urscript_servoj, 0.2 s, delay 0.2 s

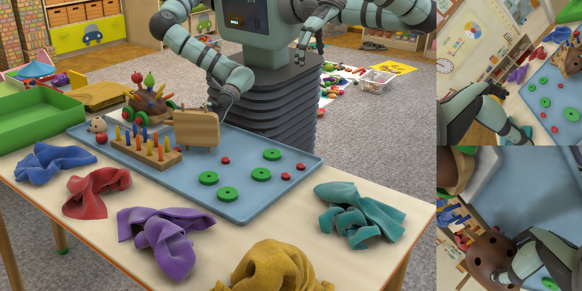R joints 93 1 -104 92 52 -109 -22, 470 134 88, 98 15 16, 15 5 -99, 33, tips 15 7 105, 14 68 105, 5 38 53. L joints -15 87 54 127 117 -99 62, 385 409 306, 0 0 -100, -100 0 0, 81, tips 13 10 103, 18 -89 104, 3 -90 105. Torso joints 191. Base. Camera 1280 909 609, -66 -58 -47, -66 75 -1
servoj([1.6269, 0.0167, -1.8119, 1.6015, 0.9097, -1.9099, -0.3866]) # right
rq_move(149) # right
set_thumb([0.015, 0.007, 0.105]) # right
set_index([0.014, 0.068, 0.105]) # right
set_middle([0.005, 0.038, 0.053]) # right
servoj([-0.2698, 1.5110, 0.9467, 2.2196, 2.0417, -1.7221, 1.0777]) # left
rq_move(0) # left
set_thumb([0.013, 0.010, 0.103]) # left
set_index([0.018, -0.089, 0.104]) # left
set_middle([0.003, -0.090, 0.105]) # left
set_torso([0.191])
set_base([0.000, 0.000, 0.0000])

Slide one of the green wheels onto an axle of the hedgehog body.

servoj([1.6133, -0.0041, -1.8369, 1.5762, 0.8815, -1.9423, -0.3623]) # right
rq_move(195) # right
set_thumb([0.016, 0.038, 0.098]) # right
set_index([0.015, 0.042, 0.099]) # right
servoj([-0.2701, 1.5104, 0.9472, 2.2204, 2.0417, -1.7225, 1.0781]) # left
set_base([0.000, 0.000, 0.0002])
